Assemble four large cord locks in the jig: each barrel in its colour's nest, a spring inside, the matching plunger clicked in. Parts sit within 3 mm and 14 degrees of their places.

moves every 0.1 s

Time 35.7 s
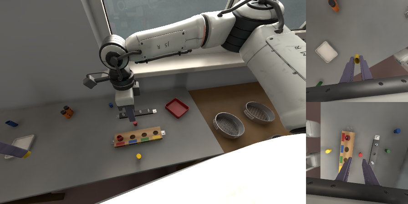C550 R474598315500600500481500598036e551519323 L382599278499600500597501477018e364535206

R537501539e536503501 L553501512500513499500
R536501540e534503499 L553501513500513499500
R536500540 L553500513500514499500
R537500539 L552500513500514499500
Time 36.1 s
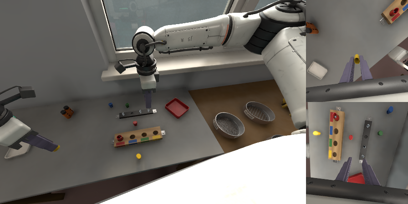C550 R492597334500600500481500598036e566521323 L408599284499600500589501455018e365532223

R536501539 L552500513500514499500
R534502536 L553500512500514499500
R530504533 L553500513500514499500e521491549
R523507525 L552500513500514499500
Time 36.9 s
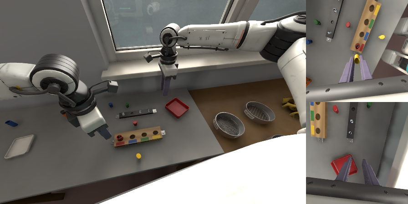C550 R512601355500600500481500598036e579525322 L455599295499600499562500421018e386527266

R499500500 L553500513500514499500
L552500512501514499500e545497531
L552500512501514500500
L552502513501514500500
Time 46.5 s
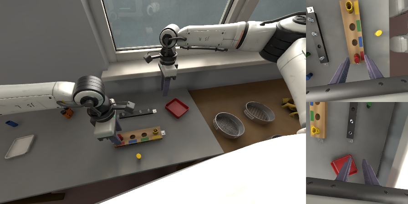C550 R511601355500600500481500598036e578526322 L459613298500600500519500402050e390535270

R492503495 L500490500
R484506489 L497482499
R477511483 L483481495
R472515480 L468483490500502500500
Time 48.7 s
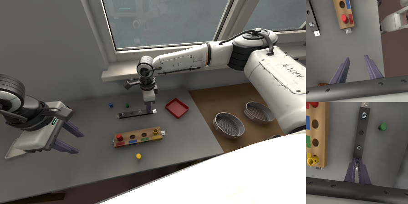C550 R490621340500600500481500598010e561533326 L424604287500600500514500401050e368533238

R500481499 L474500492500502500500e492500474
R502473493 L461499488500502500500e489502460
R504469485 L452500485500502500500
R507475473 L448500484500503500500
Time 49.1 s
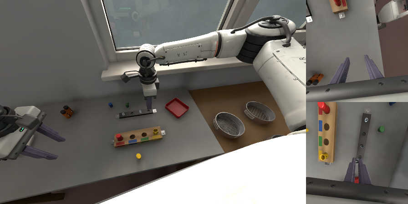C550 R492609335500600500481500598010e564528325 L406604281501600500510500401050e364533222

R510483463 L447500484500503501500
R512492458 L447500484500502501500
R512498457e510492497 L447500484500503501500
R511503459e506494498 L447500484500503501500
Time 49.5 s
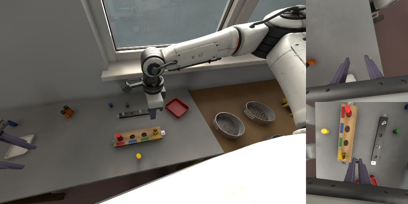C550 R496606319500600501481499598010e570523323 L385604275500600500506500400050e364537203

R510505463 L447500484500503500500
R508507472 L447500484499503500500
R505509482 L448500484499503501500
R502507491 L448500484
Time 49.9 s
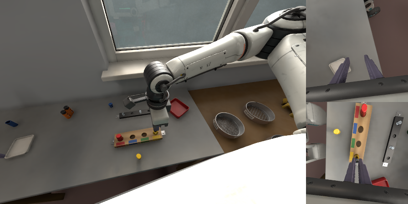C550 R500609306500600500481500598010e571524323 L359604267501600500502500400050e366538193

L447500484500502501500
R500500500 L447500484500503501500
L447500484500503501500
L447501485500503501500
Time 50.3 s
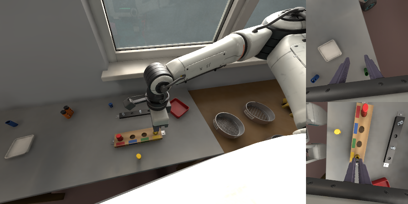C550 R500609306500600500481500598010e571524323 L335604259501600500498500400050e366539191

L448502486500503501500
L453508487500503501500
L460514489
L473518493500502502500
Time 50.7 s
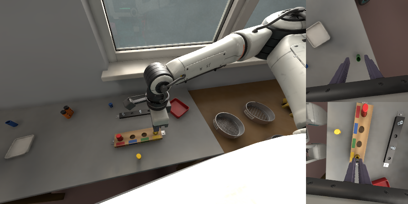C550 R500609306500600500481500598010e571524323 L316609253501600500495500400050e365538196

L486519497
L495513500
hold
hold
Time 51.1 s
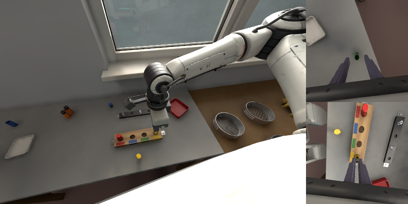C550 R500609306500600500481500598010e571524323 L314613253500600500494500400050e365539198

hold
R500503500 L501509500500502500500
R500507501 L501518501500503500500
R500508501 L500517501500502500500
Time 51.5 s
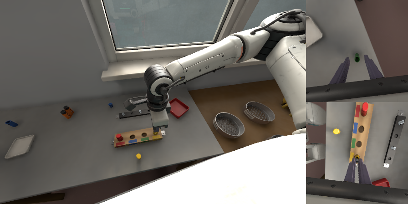C550 R500611306500600500481500598010e571525323 L314617253500600500491500400050e365539198

R500508500 L500511500500501500500
R500508500
R500507500 L500501500
R500504500
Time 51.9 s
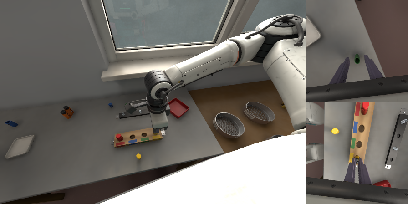C550 R500614306500600500481500598010e570527324 L314620253500600500490500400050e365540199

hold
hold
R500500500500500500526 L500500500500500500463
hold
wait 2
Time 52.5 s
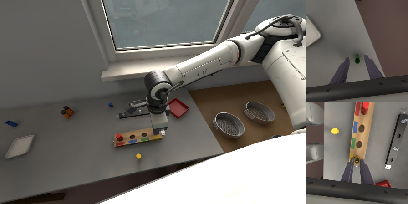C550 R500614306500600500481500598030e570527324 L314620253500600500490500400043e365540199

hold
hold
R500498500 L500499500
R500490500 L500491500
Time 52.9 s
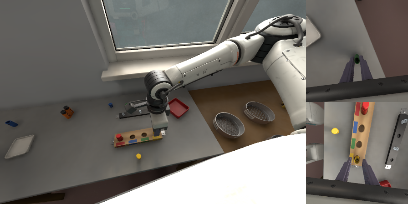C550 R500614306500600500481500598036e570527324 L314620253500600500490500400018e365540199

R500481501 L501480500
R500472506 L506468501500499500500
R500468513 L512461504
R500473526 L526464508500498499500
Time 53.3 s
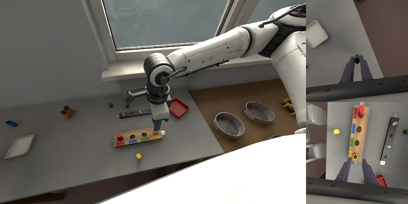C550 R500603309500600500481500598036e573522322 L317607254499600500491500400018e365538196

R500481537 L539473511500497499500
R500490544e502498499 L548485514
R500496546e499500500 L552495515499498499500
R500500546e495504502 L553500515500497499500
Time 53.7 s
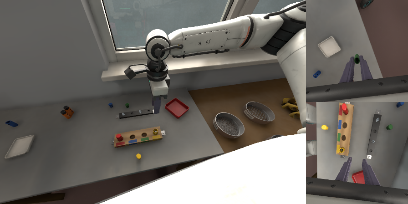C550 R500597327500600499481501598036e574521322 L336599260499600500495500400018e366538191

R500502546e493506503 L553501515500497499500
R500503543e492505503 L554501516
R500505539 L554501516500498498500
R499507529 L554501516500497498500
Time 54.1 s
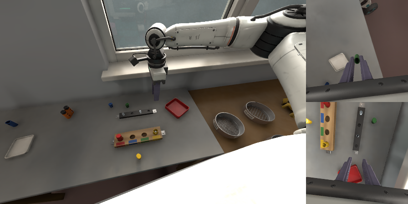C550 R500599346500600499481501598036e570524323 L359599266499600500498500400018e366538192

R499508518 L554501516
R500506509 L554501516500498499500
L553500515500498499500
Re500500500 L553500515500498499500e496495529
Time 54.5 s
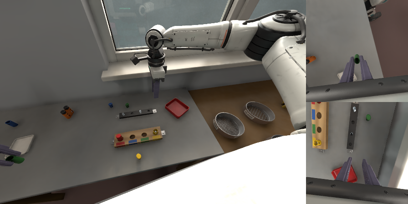C550 R499601351500600499481501598036e569525324 L380599273499600500502500400018e364538201

L553501515500497499500
L552500516
L553500515500498499500
L553500515500497499500
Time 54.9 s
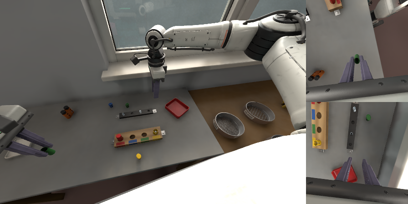C550 R499601351500600500481500598036e569525324 L406599280499600500505500400018e364536219

L553500515500497499500e509494549
L552500516501498499500e513493549
L552500516501498500500
L552500515500497500500
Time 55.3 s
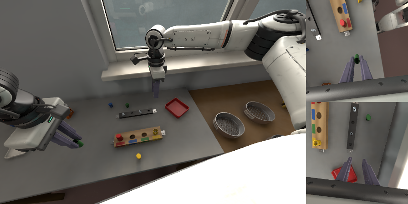C550 R499601351500600500481500598036e569525324 L427599286499600500508500400018e370533242

L553500515500497499500
L553500515
L552500515501498499500e537494544
L552500515501497499500
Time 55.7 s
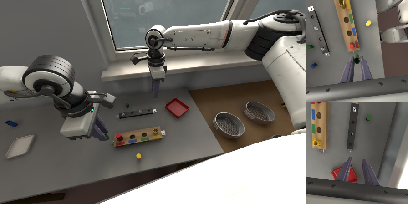C550 R499601351500600500481500598036e569525324 L453599294499600500513500401018e385531264

L552500515
L553502516500498499500
L551506515500497499500
L544515513
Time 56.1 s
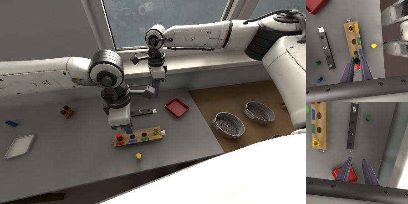C550 R499601351500600500481500598036e569525324 L476600301500600499517499401018e404531280

L534524510501498500500
L520526506
L508523503501499499500
L501513501
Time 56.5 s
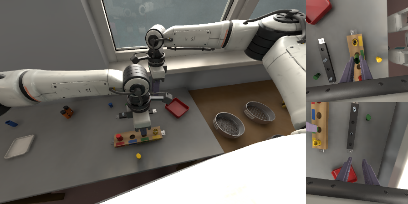C550 R499601351500600500481500598036e569525324 L486609304499600499519500402018e414537284

hold
hold
L500504499
L500508499
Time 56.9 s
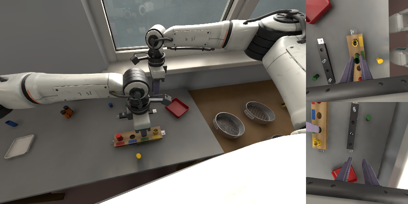C550 R499601351500600500481500598036e569525324 L486612304500600500519500402018e414538284

L500510499
L500509500
L500509500
L500509500
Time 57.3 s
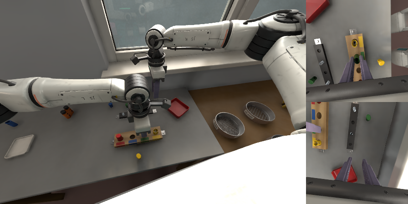C550 R499601351500600500481500598036e569525324 L486616303500600500519500402018e414540285

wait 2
L500501500
hold
L500501500500500500532
hold
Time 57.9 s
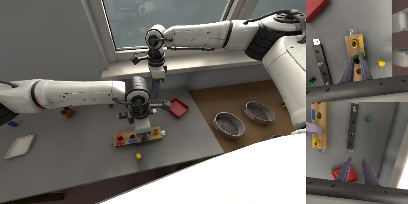C550 R499601351500600500481500598036e569525324 L486618303500600500519500402018e414541285

hold
hold
hold
hold
L500498500
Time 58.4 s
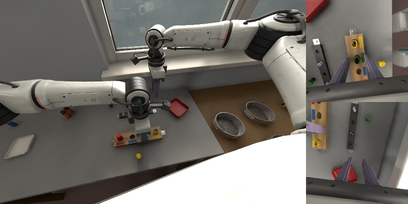C550 R499601351500600500481500598036e569525324 L486618303500600500519500402050e414541285

L500490500
L498481500
L489476501500500502500
L477476502499500503500
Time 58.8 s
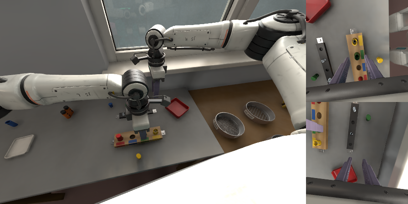C550 R499601351500600500481500598036e569525324 L484611304499600500519500402050e413537284

L465483503499500503500
L457491504499500504500
L454497504499500504500
R498501499 L453500504499500504500
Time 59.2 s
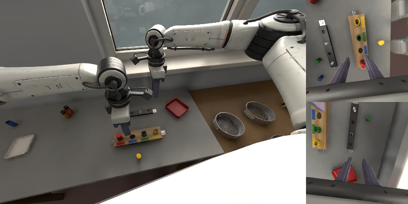C550 R499601351500600500481500598036e569525324 L467606305494600499519500402050e401533278

R490505493 L453500504499500505500
R479509487 L453500504499500505500
R470516480 L453500504499500504500e477495481
R464523476 L453500504499500504500e479494481
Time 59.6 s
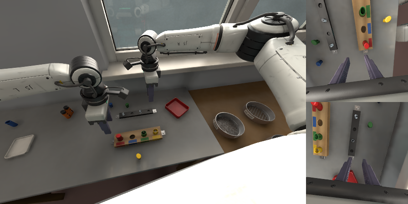C550 R491605345500600500481500598036e562527325 L446606307488599497519500402050e390532270

R466530478 L454500504499500504500
R473532483 L453500504499500505500
R484529490 L453500504500500505500
R493523495 L454500504500500504500
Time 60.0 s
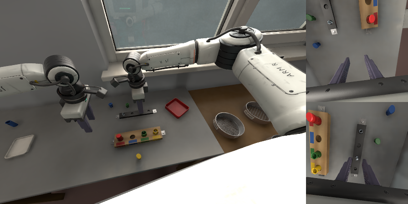C550 R480617338501600500481500598036e551533326 L428606308482598496519500402050e382531261

R498513498 L454500504499501504500
L453500504499500505500
L453500504500500505500
L454500504500500504500
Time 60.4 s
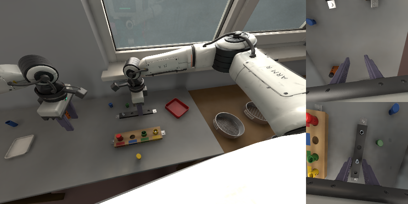C550 R479622337500600500481500598036e550535326 L404606310476597495518500402050e376532253

L454500504499500504500
L454500505499500504500
L456500504499500504500e495496490
L460500503500500504500
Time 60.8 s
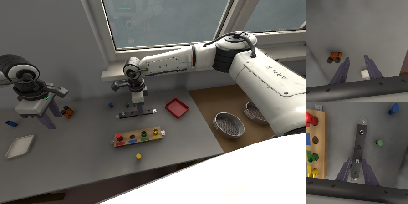C550 R479621337500600500481500598036e551535326 L384606312471595494518499402050e373531248

L469499503500500504500
L479500502
L489500501
hold
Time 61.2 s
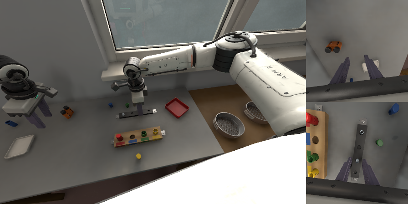C550 R479621337500600500481500598036e551535326 L374606312468594494519500402050e372531246

hold
hold
hold
R500500500500500500472
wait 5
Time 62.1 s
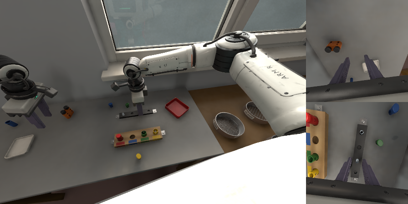C550 R479621337500600500481500598036e551535326 L374606312468594494518500402050e372531246

hold
hold
hold
hold
R500498500
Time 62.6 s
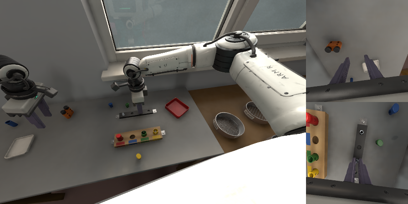C550 R479621337500600500481500598010e551535326 L374606312468594494518500402050e372531246

R500490500
R500481499
R501473493e503483499
R503469486e506478498
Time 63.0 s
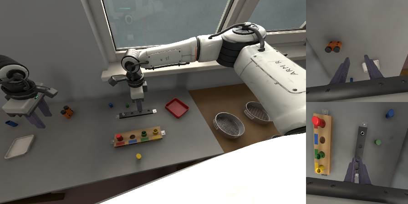C550 R479612335500600500481500598010e552531325 L374606312468594494518500402050e372531246

R506475473e509482498
R508484463
R509492458
R509498456
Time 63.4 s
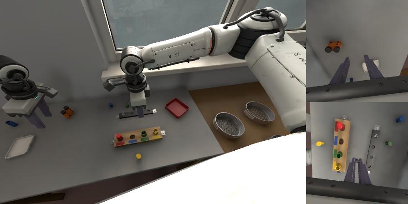C550 R482606321500600500481500598010e556524325 L374606312468594494519500402050e372531246

R509502458
R508504463
R506507473
R504509482
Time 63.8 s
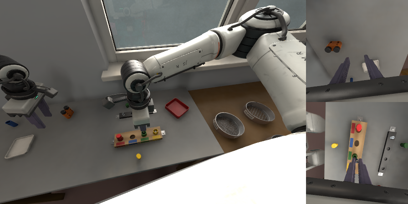C550 R486608306500600501481499598010e557524325 L374606312468594494519500402050e372531246

R501507491
hold
R500500500
hold
hold
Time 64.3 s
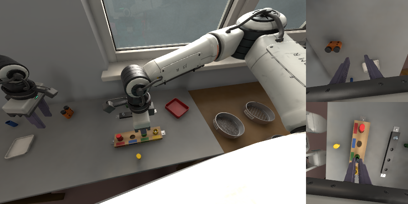C550 R486609303500600500481500598010e556524325 L374606312468594494518500402050e372531246

R500503500
R500506500
R500508500
R501508500
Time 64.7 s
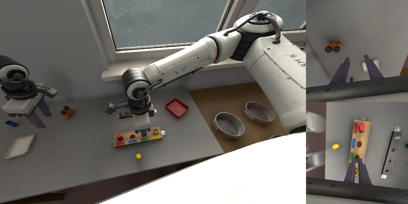C550 R486611303500600500481500598010e556526325 L374606312468594494518500402050e372531246

R501508501
R500507501
R500504500
hold
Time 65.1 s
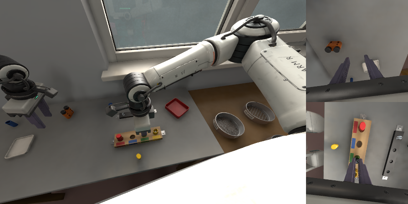C550 R487614303500600500481500598010e556527325 L374606312468594494519500402050e372531246

hold
hold
R500500500500500500540
hold
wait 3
